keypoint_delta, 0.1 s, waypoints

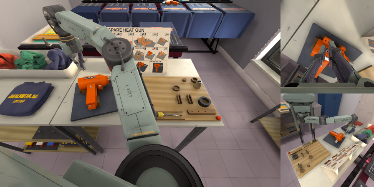R -342 388 528, 2 100 -6, 70 3 71, 8. Base. Head 20 50. Camera 536, 0 77 64, 100 0 0

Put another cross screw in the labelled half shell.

R491522504503500507495499502 B500500500 E503498
